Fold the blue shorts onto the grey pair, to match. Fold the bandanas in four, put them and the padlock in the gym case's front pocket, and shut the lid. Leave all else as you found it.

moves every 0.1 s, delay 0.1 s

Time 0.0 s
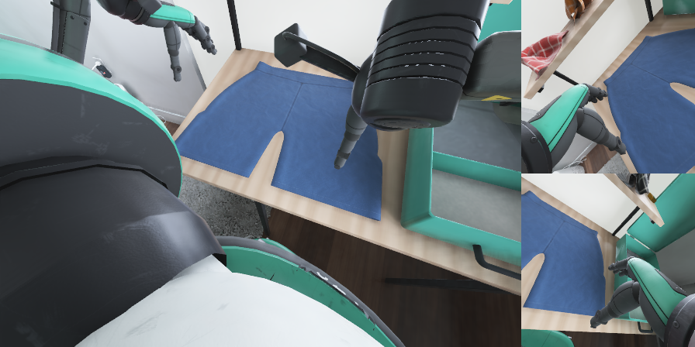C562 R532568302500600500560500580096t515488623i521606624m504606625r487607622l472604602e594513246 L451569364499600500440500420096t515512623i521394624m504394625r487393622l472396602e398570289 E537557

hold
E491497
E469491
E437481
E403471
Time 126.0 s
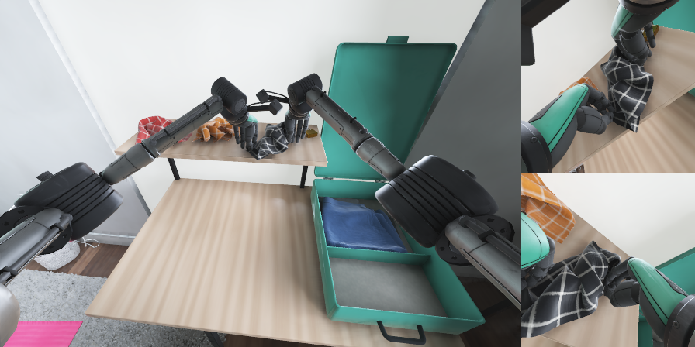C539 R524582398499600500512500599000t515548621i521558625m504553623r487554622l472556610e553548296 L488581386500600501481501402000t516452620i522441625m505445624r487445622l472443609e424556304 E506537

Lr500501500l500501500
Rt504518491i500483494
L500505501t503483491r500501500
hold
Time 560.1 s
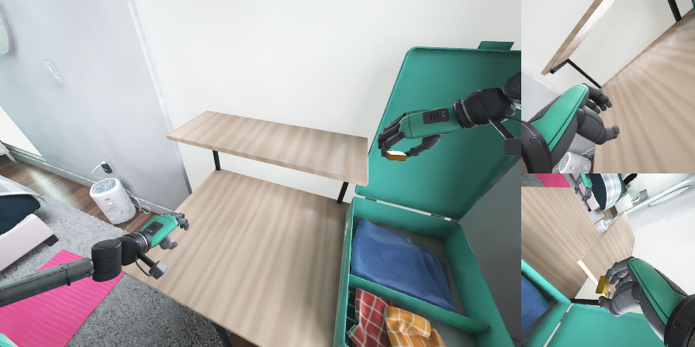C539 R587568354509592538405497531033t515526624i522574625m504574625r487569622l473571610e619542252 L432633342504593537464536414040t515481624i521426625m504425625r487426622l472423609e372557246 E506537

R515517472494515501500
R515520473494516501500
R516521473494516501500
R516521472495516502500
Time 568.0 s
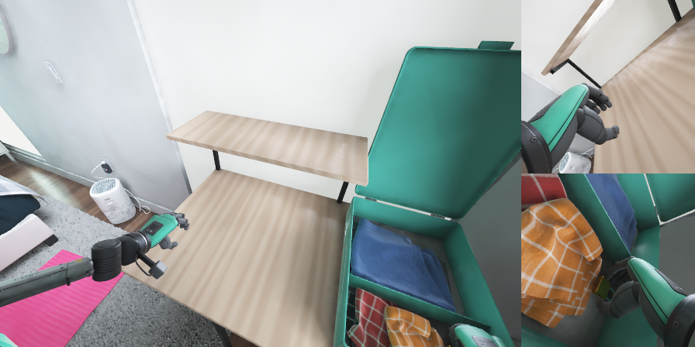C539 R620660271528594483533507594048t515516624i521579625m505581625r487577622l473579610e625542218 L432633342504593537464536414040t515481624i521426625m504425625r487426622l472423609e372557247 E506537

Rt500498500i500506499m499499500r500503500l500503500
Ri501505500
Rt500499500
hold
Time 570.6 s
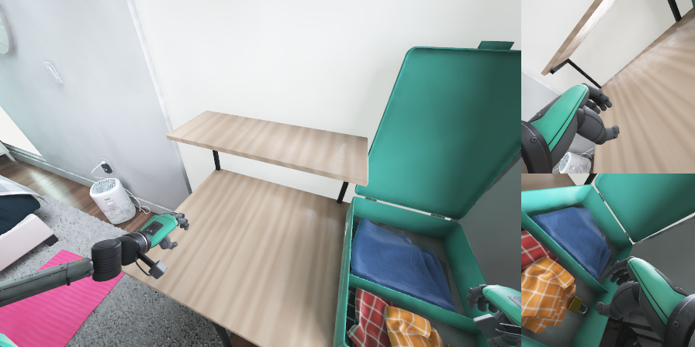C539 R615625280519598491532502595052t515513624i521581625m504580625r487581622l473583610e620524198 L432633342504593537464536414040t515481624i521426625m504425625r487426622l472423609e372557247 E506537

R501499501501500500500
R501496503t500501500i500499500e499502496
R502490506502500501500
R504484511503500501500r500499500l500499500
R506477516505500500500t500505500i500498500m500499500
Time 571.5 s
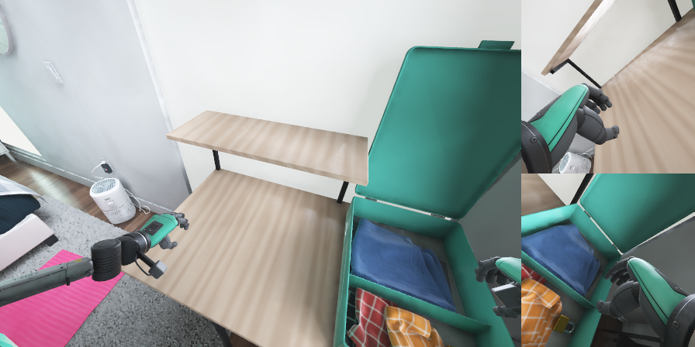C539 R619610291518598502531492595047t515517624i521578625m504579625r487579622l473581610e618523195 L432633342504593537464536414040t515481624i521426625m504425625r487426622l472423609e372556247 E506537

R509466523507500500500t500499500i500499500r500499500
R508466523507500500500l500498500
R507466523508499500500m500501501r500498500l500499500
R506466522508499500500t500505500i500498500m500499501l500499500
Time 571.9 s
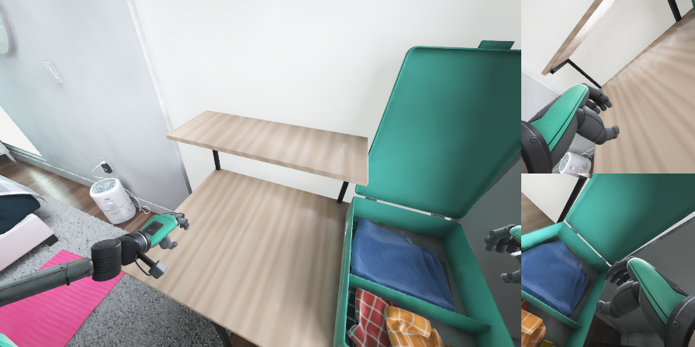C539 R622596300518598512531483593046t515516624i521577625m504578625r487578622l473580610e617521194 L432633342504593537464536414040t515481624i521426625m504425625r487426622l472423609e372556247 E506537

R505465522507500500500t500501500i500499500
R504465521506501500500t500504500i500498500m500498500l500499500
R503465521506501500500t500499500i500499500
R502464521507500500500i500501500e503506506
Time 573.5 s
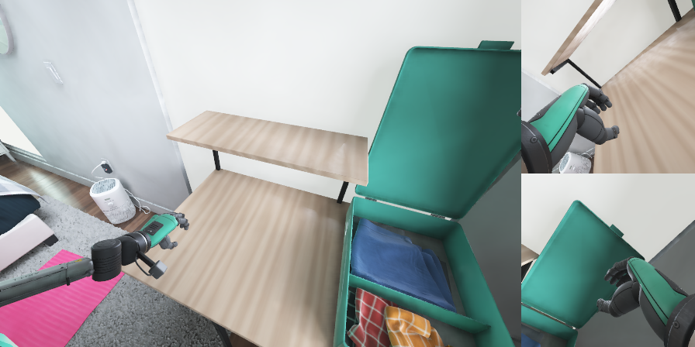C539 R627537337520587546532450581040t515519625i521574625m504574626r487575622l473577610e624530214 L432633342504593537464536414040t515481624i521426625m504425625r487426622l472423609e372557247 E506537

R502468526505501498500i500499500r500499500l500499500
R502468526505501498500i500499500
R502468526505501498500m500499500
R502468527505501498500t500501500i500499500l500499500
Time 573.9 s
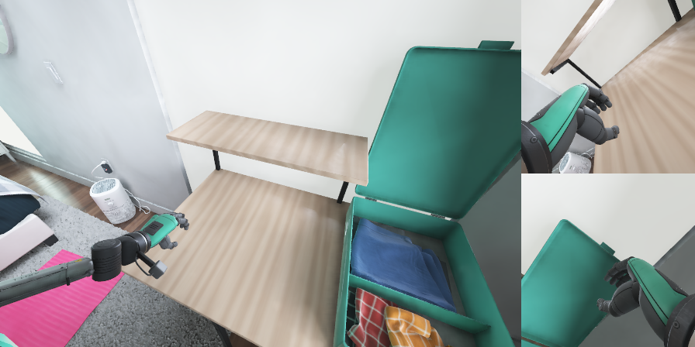C539 R628523348522583551532444577038t515520625i521573625m504573626r487574622l473576610e625534228 L432633342504593537464536414040t515481624i521426625m504425625r487426622l472423609e372557247 E506537

R502468527505501498500i501500500r500499500e493501537
R502469526505501499500t500501500i500499500e492497532
R502470523505501499500t500501500m500499500l500499500
R501475519504501498500
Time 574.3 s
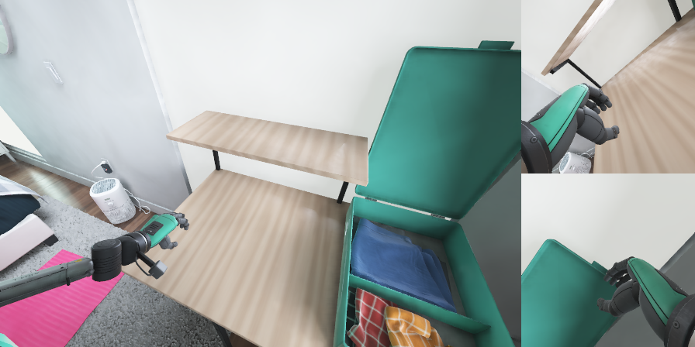C539 R630510359524579556532439573037t515521625i521573625m504573626r487573622l473575610e622535243 L432633342504593537464536414040t515481624i521426625m504425625r487426622l472423609e372557246 E506537

R501481515503500498500
R501489510502500499500
R501494505
hold
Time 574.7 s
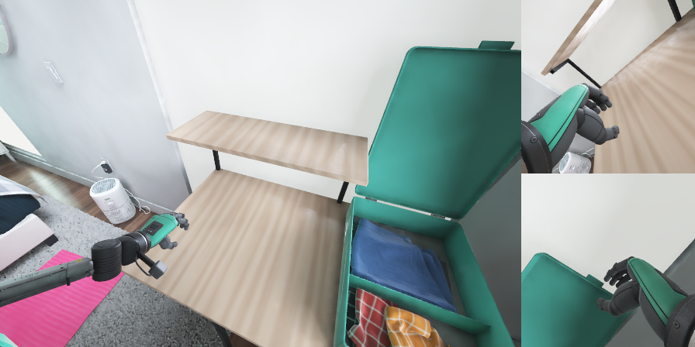C539 R630504365525577559531436571036t515521625i521572625m504572625r487573622l473575610e619533252 L432633342504593537464536414040t515481624i521426625m504425625r487426622l472423609e372557246 E506537

hold
R500499500501500500500
hold
R500500500
hold
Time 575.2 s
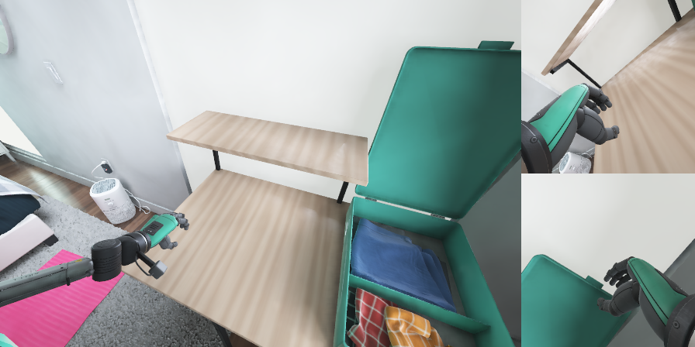C539 R630503365525576559531435570036t515521625i521572625m504572625r487573622l473574610e619533253 L432633342504593537464536414040t515481624i521426625m504425625r487426622l472423609e372557247 E506537

hold
R500500499
hold
hold
R501500500
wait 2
R500500501
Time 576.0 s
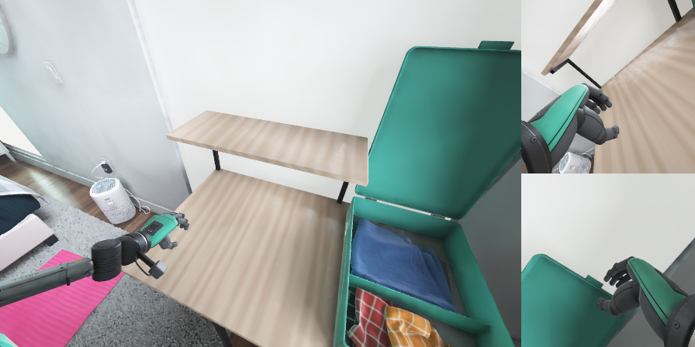C539 R631503365525576559531435570036t515521625i521572625m504572625r487573622l473574610e619534252 L432633342504593537464536414040t515481624i521426625m504425625r487426622l472423609e372557247 E506537

R500500503
R501501505
R501501505
R501501505
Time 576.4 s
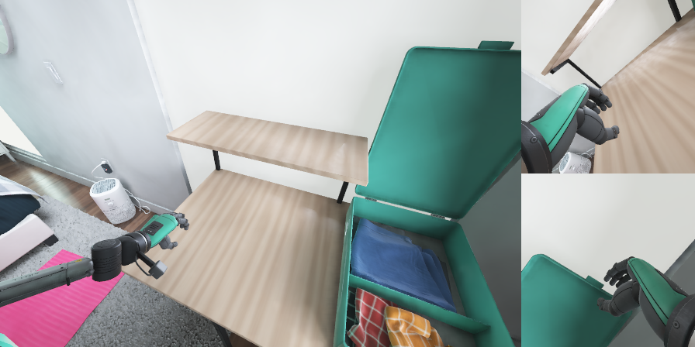C539 R631504367525576559531436570036t515521625i521572625m504572625r487573622l473574610e618534253 L432633342504593537464536414040t515481624i521426625m504425625r487426622l472423609e372557247 E506537

R501501506
R501501506
R501501506
R502501505
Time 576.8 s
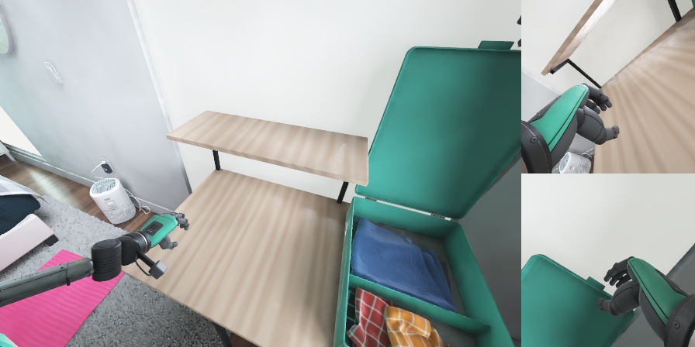C539 R631504369525576559531436570036t515521625i521572625m504572625r487573622l473574610e618534255 L432633342504593537464536414040t515481624i521426625m504425625r487426622l472423609e372557247 E506537

R501501505
R501501505
R501501506
R502501506
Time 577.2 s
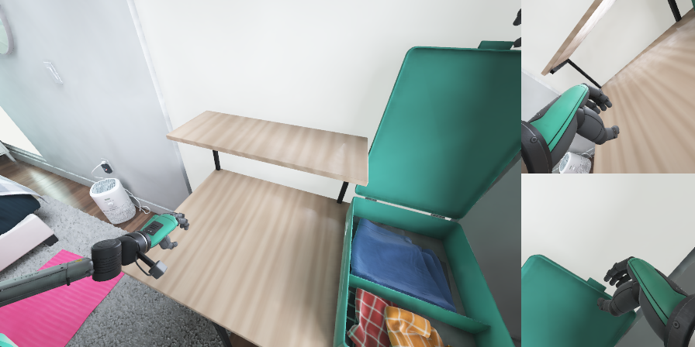C539 R632505371525577559531436570036t515521625i521572625m504572625r487573622l473574610e617534257 L432633342504593537464536414040t515481624i521426625m504425625r487426622l472423609e372557247 E506537

R501500505500500499500
R501500505
R501501505
R502501505
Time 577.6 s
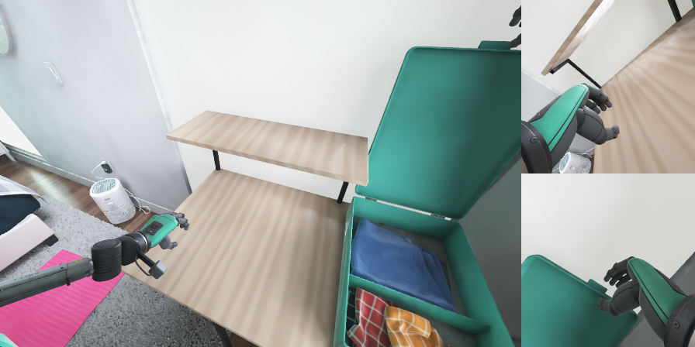C539 R633505374526576559530435570036t515521625i521572625m504572625r487573622l473574610e616533259 L432633342504593537464536414040t515481624i521426625m504425625r487426622l472423609e372557247 E506537

R502501505
R501501506
R501501506
R501501506
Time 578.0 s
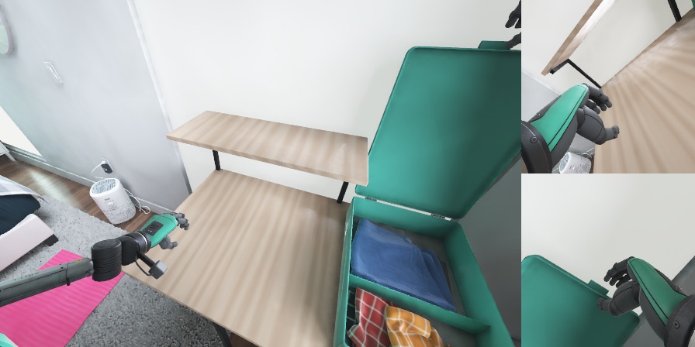C539 R633506376526576559530436570036t515521625i521572625m504572625r487573622l473574610e615533261 L432633342504593537464536414040t515481624i521426625m504425625r487426622l472423609e372557247 E506537

R501500505
R502501505
R502501505
R501501505
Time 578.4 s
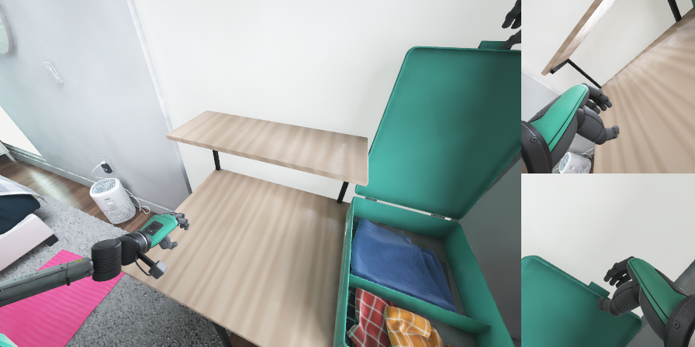C539 R634506378526576559530435570036t515521625i521572625m504572625r487573622l473574610e613533263 L432633342504593537464536414040t515481624i521426625m504425625r487426622l472423609e372557247 E506537

R501501504
hold
hold
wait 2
R500499500499500500500
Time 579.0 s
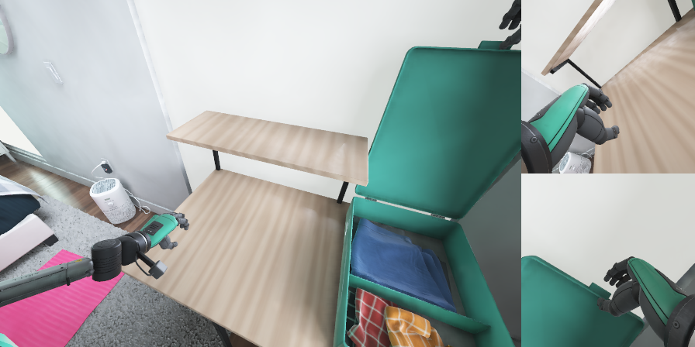C539 R634507380526576559530435570036t515521625i521572625m504572625r487573622l473574610e613533264 L432633342504593537464536414040t515481624i521426625m504425625r487426622l472423609e372557247 E506537

R500500501m500501500
R501501503499500501500
R501501504498500501500t500499500i500501500r500501500l500501500
R502501505497500501500m500501500
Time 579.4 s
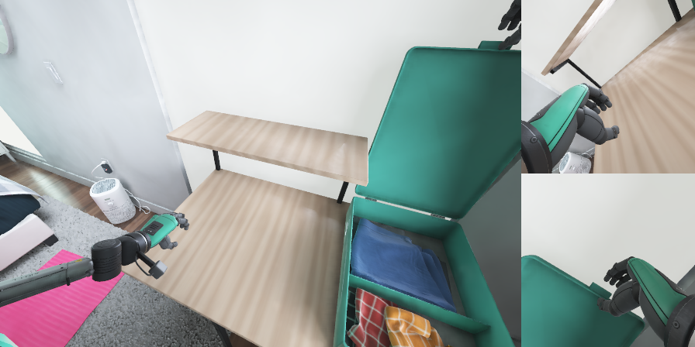C539 R635507381525577558531437571036t515521625i521572625m504573626r487573622l473575610e612533265 L432633342504593537464536414040t515481624i521426625m504425625r487426622l472423609e372557247 E506537

R502501505
R502502505498500501500t500499500i500501500m500501500r500501500l500501500
R502502505498501501500
R502502505497501501500
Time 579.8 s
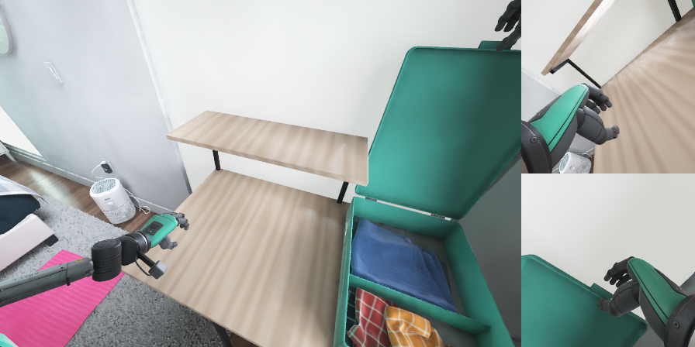C539 R636508382524580555532440573038t515520625i521573625m504574626r487574622l473576610e610531267 L432633342504593537464536414040t515481624i521426625m504425625r487426622l472423609e372557246 E506537

R501502505t500499500m500501500l500501500
R501502505499500500500
R501503505499500500500
R502503504
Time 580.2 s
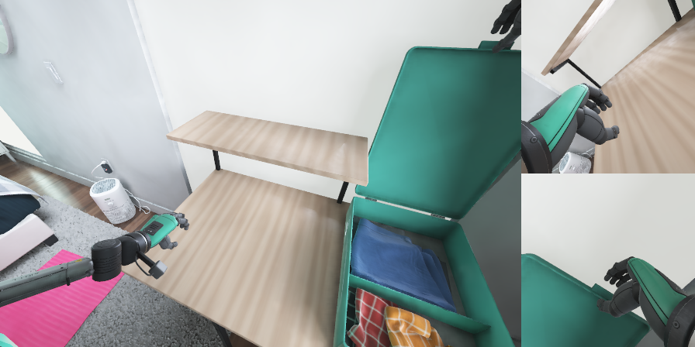C539 R636509385523582553533442575040t515519625i521574625m504574626r487574622l472577610e608530270 L432633342504593537464536414040t515481624i521426625m504425625r487426622l472423609e372557246 E506537

R502503503
R502504503
R502505503
R501505503
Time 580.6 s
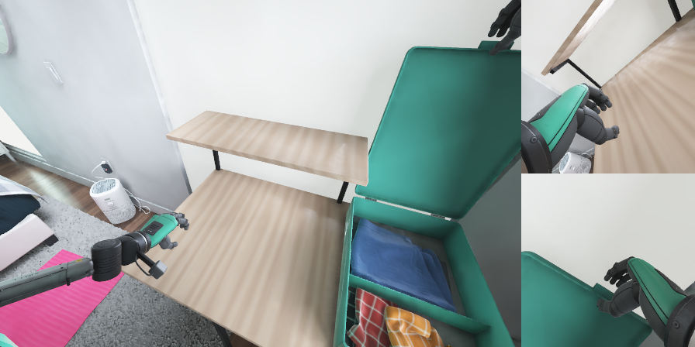C539 R637511386523582552533443575040t515519625i521574625m504575626r487574622l472577610e607529271 L432633342504593537464536414040t515481624i521426625m504425625r487426622l472423609e372557247 E506537

R500505502
R500505501
R501506500
R500506499
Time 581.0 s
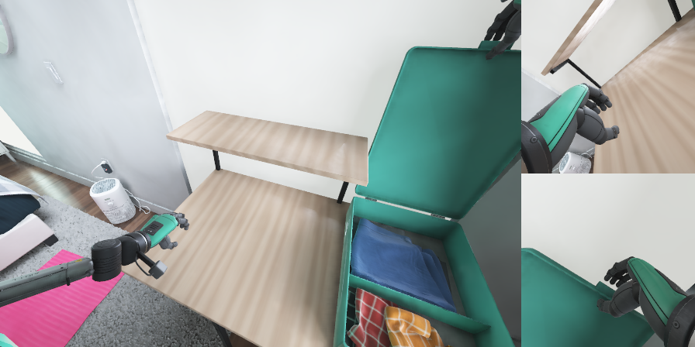C539 R637513387523582553533442575040t515519625i521574625m504575626r487574622l472577610e607530271 L432633342504593537464536414040t515481624i521426625m504425625r487426622l472423609e372557246 E506537

R500506499
R500505500
R500505500
hold
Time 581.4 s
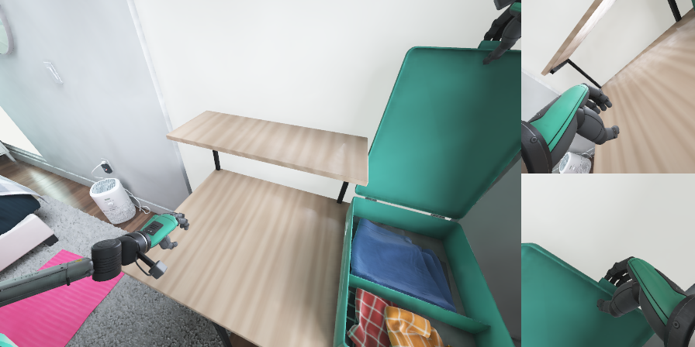C539 R637516387523582553533442575040t515519625i521574625m504575626r487574622l472577610e607532271 L432633342504593537464536414040t515481624i521426625m504425625r487426622l472423609e372557247 E506537

R500501499
hold
hold
hold
R500500500499500501500
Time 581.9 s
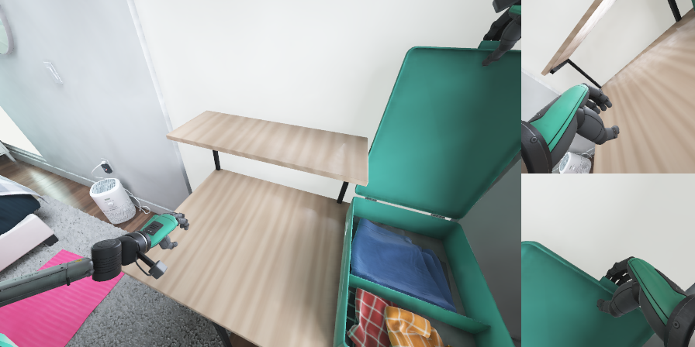C539 R637516387524582553533442575040t515519625i521574625m504575626r487574622l472577610e608533270 L432633342504593537464536414040t515481624i521426625m504425625r487426622l472423609e372557247 E506537

R500499499
R499499498m500499500
R498498496499499500500
R498498495t500501500i500499500r500499500
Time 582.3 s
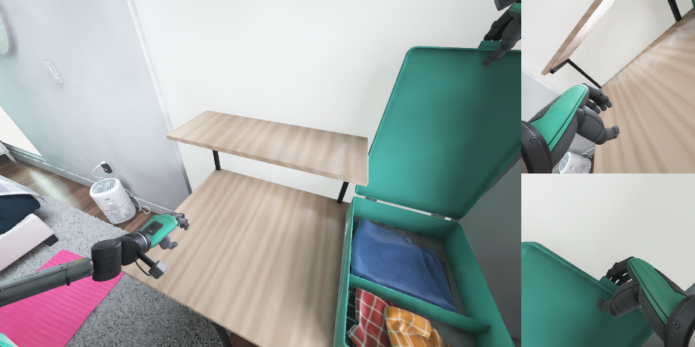C539 R637516386523582552533443575040t515519625i521574625m504574626r487574622l472577610e608532270 L432633342504593537464536414040t515481624i521426625m504425625r487426622l472423609e372557246 E506537

R498497495498500501500l500499500
R498499495
R497498495498500501500
R498498494497500501500
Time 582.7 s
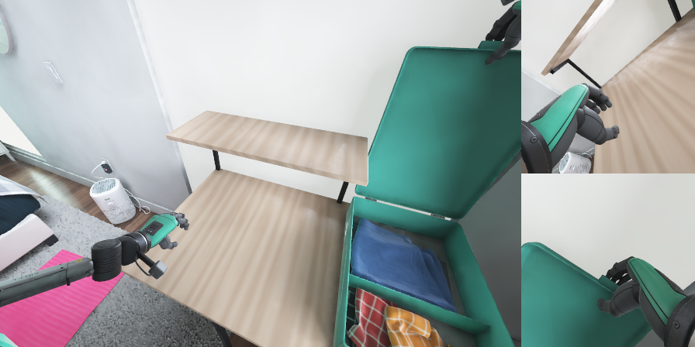C539 R636516384522584550534445577038t515520625i521573625m504574626r487574622l472576610e608532270 L432633342504593537464536414040t515481624i521426625m504425625r487426622l472423609e372557247 E506537

R498497494t500501500m500499500l500499500
R498497495498500501500t500506499i500497499m500498499r500499500
R498497495497500501500t500509498i500496499m500497499r500498499
R498497495497499501500t499500500i500499500m500499500
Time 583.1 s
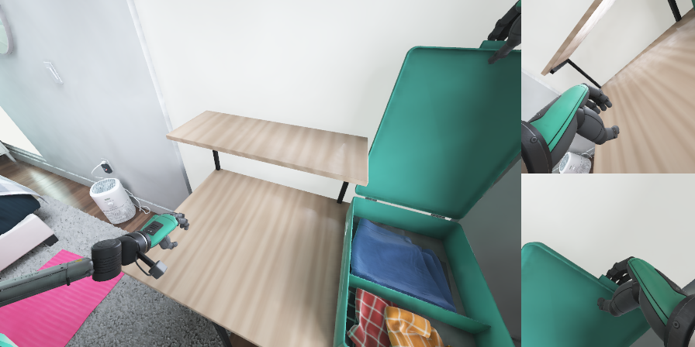C539 R635515382520586547534449579034t515523624i521572625m504572625r487573622l472575610e609531269 L431633342504593537464536414040t515481624i521426625m504425625r487426622l472423609e372557246 E506537

R497497494497500501500t500496501i500501501r500499500
R498497494497500502500t500496501i500502501r500498500l500498500
R498497495497500502500t501504500i500498500m500499500r501500500
R498497495497500501500t500501500i500498500r500498500
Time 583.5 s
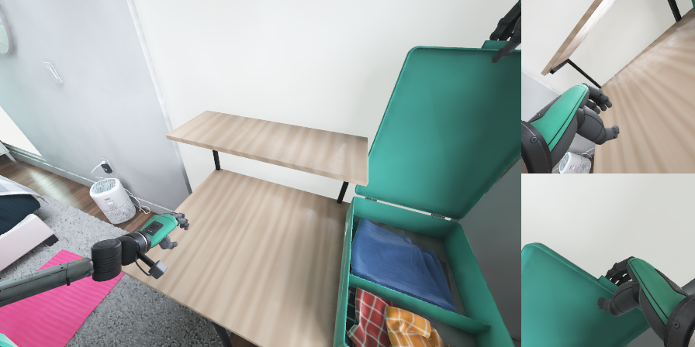C539 R634514380518588543535453581035t515522624i521572626m504572625r487572622l472574610e608530269 L432633342504593537464536414040t515481624i521426625m504425625r487426622l472423609e372557246 E506537

R497497495497500501500
R497497495497500501500r500498500
R498497494497500501500t500501500i500498500m500498500r500499500l500498500
R498497494497500501500t500504500m500499500
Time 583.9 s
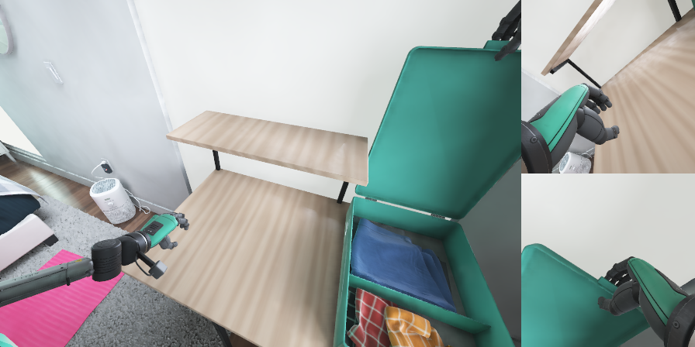C539 R633513378517590539536457583032t515524624i521570626m504571625r487571622l472573610e608528270 L432633342504593537464536414040t515481624i521426625m504425625r487426622l472423609e372557246 E506537

R498497495497500502500t501509498i500495499m500498499r500498500
R498498495497500502500t500499500i500499500m500499500
R498498495497500501500t500497500
R498498494497500501500t499497501r500498500l500499500
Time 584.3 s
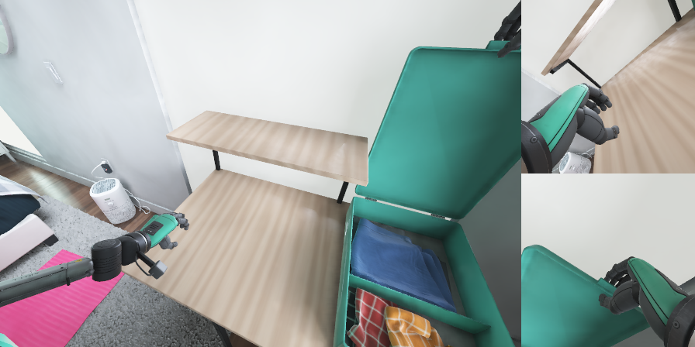C539 R632513375514592535537462585026t515528624i521568625m504569625r487569622l472571610e607527270 L432633342504593537464536414040t515481624i521426625m504425625r487426622l472423609e372557246 E506537

R498498494497500501500t500502500i500498500e501493498
R498498494497500501500t500507499i500496499m500499500e501493498
R499498494497500501500t500499500i500499500e499497501
R498498495497500501500t500498500i500501500m500499500e498498501
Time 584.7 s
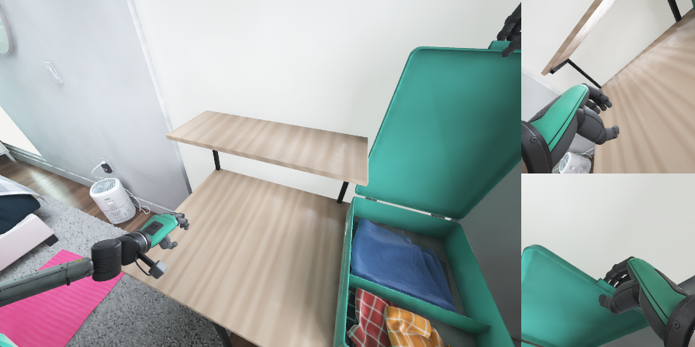C539 R631512373513594531537466586023t515530624i521566625m504568625r487568622l472571610e608525269 L432633342504593537464536414040t515481624i521426625m504425625r487426622l472423609e372557246 E506537

R498498495t500498501i500501500m500499500r500499500l500498500
R498499495498500501500t500502500i500498500
R498498495498500501500t500507499i500495499m500499500
R498498494498500501500t500499500i500499500m500499500
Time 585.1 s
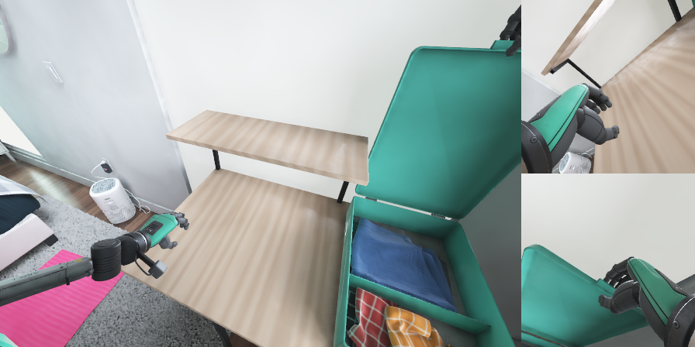C539 R630511371512595528538469587024t515528624i521566625m504567625r487567622l472569610e607524269 L431633342504593537464536414040t515481624i521426625m504425625r487426622l472423609e372556246 E506537

R497499494498500501500t500498500
R497499494498500501500i500501500r500499500l500499500
R498499495m500499500
R498498495498500500500
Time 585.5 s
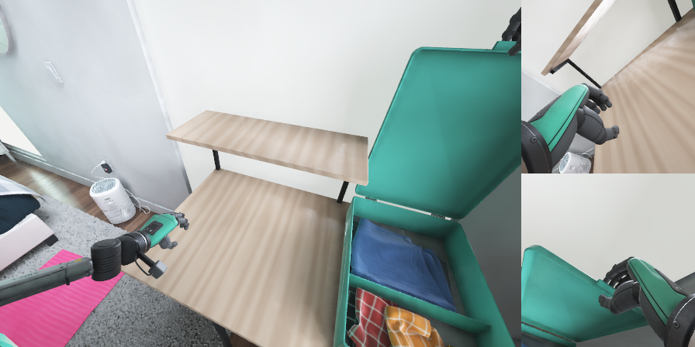C539 R629511368510596526538472588023t515528624i521566625m504566625r487567622l472568610e608524269 L431633342504593537464536414040t515481624i521426625m504425625r487426622l472423609e372556247 E506537

R498499494t500501500
R497499494498500501500
R498499494i500499500m500499500r500499500
R498499495t500503500
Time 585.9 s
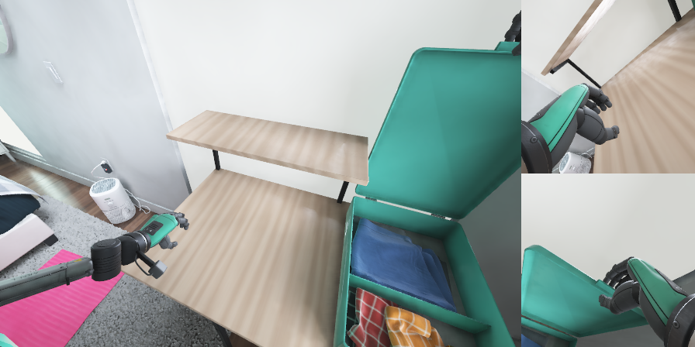C539 R628511366510597523538475589022t515528624i521566625m504566625r487566622l472568610e608523268 L432633342504593537464536414040t515481624i521426625m504425625r487426622l472423609e372556247 E506537

R498499495499500500500t500500501
R498499495498500501500t500503500i500499500m500499500
R498499496t500499500
hold
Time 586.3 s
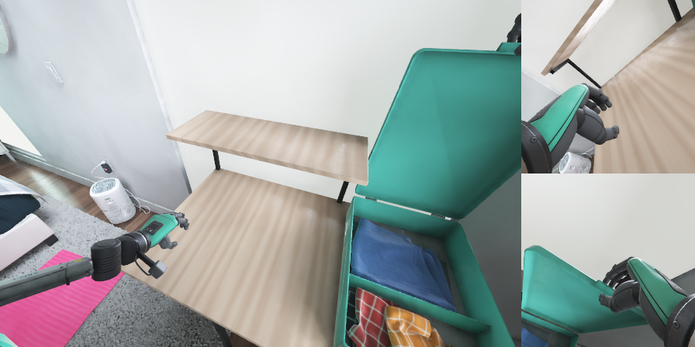C539 R627510364509597522538476589020t515530624i521565625m504565625r487565622l472568610e609523268 L432633342504593537464536414040t515481624i521426625m504425625r487426622l472423609e372556247 E506537

R500500499
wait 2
Rl500499500
R500499499
R499499497i500501500r500499500l500499500
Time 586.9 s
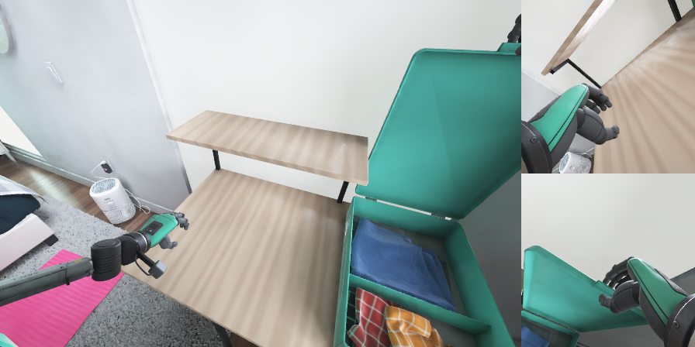C539 R627511364509597522538477589021t515529624i521564625m504564625r487565622l472567610e609523267 L432633342504593537464536414040t515481624i521426625m504425625r487426622l472423609e372556247 E506537

R498500494501500499500t500505499i500498500m500499500
R496501491t500502500i500498500m500498500r500498500l500498500
R495501486502500499500t500503500i500499500m500499500
R494501482502500499500t501507498i500496499m500498499r500498500l500498500
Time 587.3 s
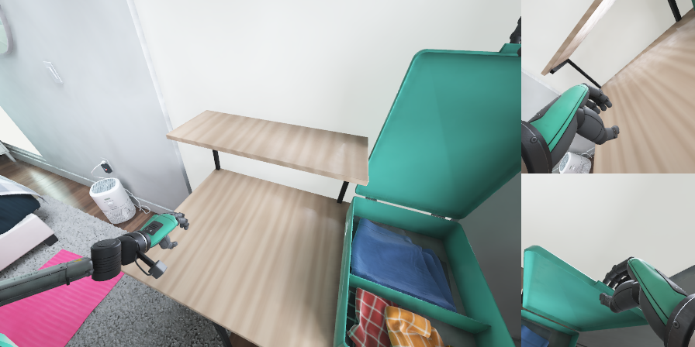C539 R626511361510597523538475589017t515532624i521563625m504563625r487564622l472566610e611525265 L432633342504593537464536414040t515481624i521426625m504425625r487426622l472423609e372556246 E506537

R493503480502500499500t501513496i500493498m500496499
R492503480502500499500t500499500i500499500m500499500
R492503480503500499500t499497501
R492503480t500501500i499500500m500501500r500495500l500495500
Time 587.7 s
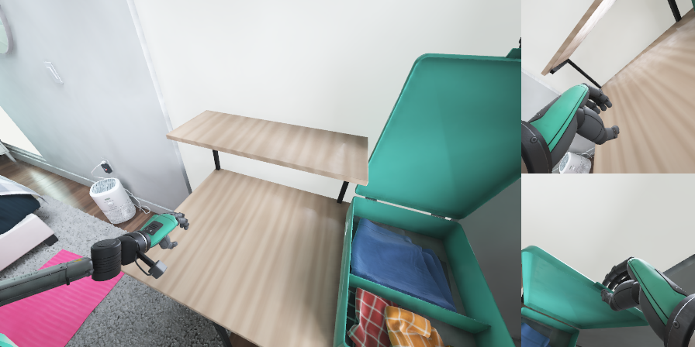C539 R623512353512596527538471588008t516537623i521560624m504561625r487562622l472565610e616529258 L432633342504593537464536414040t515481624i521426625m504425625r487426622l472423609e372556247 E506537

R492504479502500500500t500505499i500497500m500499500
R492504480503500499500i500497499
R493505480503500499500t499494502i500502501m500500501r500503500l501503500e510502474
R493504480503500499500t499492502i500503501
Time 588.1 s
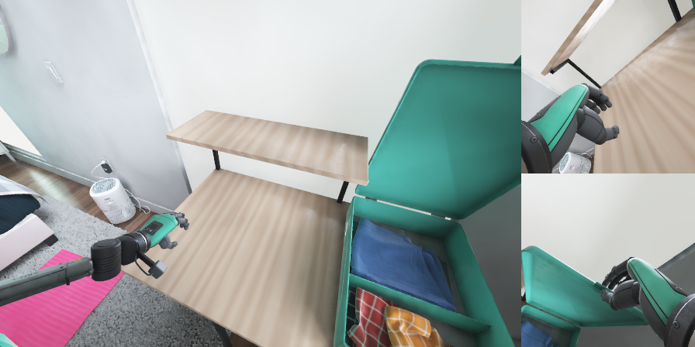C539 R619513345514594531538466586006t515539623i521558624m504561625r487558622l472560610e620532249 L432633342504593537464536414040t515481624i521426625m504425625r487426622l472423609e372556247 E506537

R492505480503500499500t500492502
R492506480503499499500t500497501
R492506480503499499500
R493506481503500499500t500501500
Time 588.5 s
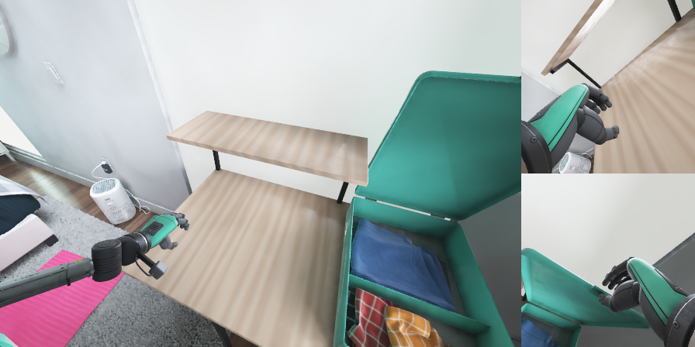C539 R616516337516592535536461585017t515529625i521561625m504561626r487562622l473564610e624533238 L432633342504593537464536414040t515481624i521426625m504425625r487426622l472423609e372557247 E506537

R493507481503500499500
R492508481503500499500t500503499
R492507481503500499500
R493507483503500499500t500503499
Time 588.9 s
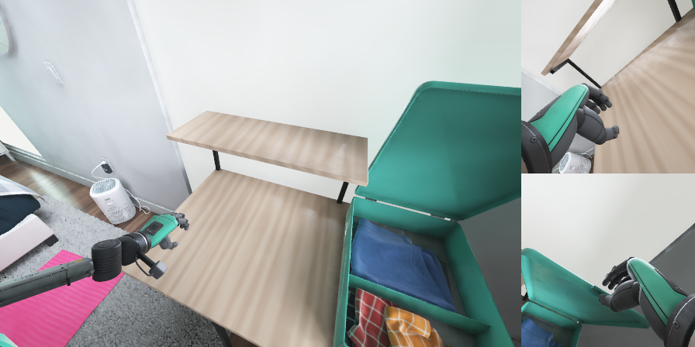C539 R613519329518590540536457583016t515530625i521561625m504561626r487562622l473564610e625532226 L432633342504593537464536414040t515481624i521426625m504425625r487426622l472423609e372557247 E506537

R495505486503500500500t500503499
R496504489502500500500
R498503494t500504499
R499501497
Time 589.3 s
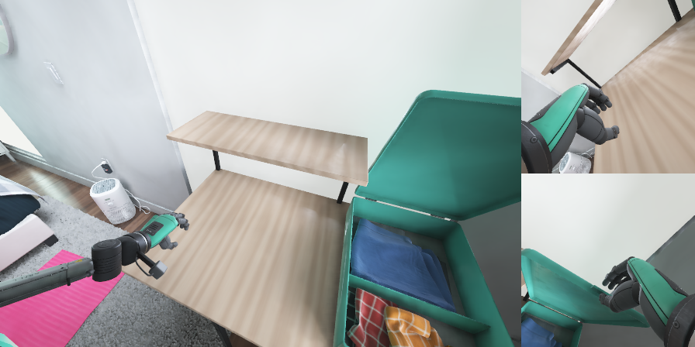C539 R610521324519588543535453581015t515531624i521561625m504561626r487562622l473564610e624530215 L432633342504593537464536414040t515481624i521426625m504425625r487426622l472423609e372557247 E506537

hold
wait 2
R500500501
R499500503500499500500 B499500498
R498500505t500503500 B498500497
